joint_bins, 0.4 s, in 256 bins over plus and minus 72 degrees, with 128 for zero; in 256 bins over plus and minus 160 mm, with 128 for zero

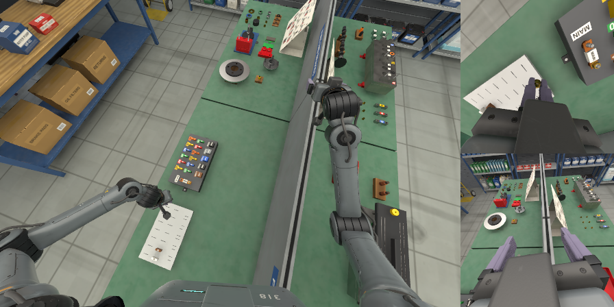R joints 25 21 -11 105 0 -70 21, 684 -314 511, 85 -19 -49, -16 -98 9, 94. L joints 13 61 -58 106 -55 -39 143, 271 325 113, 1 0 -100, 51 -86 0, 12. Torso joints 717. Base. Camera 216 3 974, 36 2 -93, 6 -100 0

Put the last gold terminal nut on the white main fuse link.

128 128 128 128 128 128 128 255 138 105 143 104 107 123 174 1 128 128 128 128
